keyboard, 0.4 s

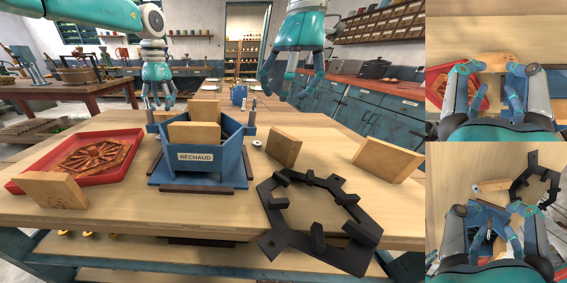R 155 69 314, 0 100 0, -44 0 -90, 49, tips 0 -31 123, 31 0 123, 0 31 123, -31 0 123. L -167 145 467, -1 100 0, 75 1 66, 49, tips 0 31 123, 31 0 123, 0 -31 123, -31 0 123. Base. Head 6 32. Camera 271, 0 52 85, 100 0 0

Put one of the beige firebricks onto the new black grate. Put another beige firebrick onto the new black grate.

R> d25 f71 w10 q7 L> a2 f6 w1 x1
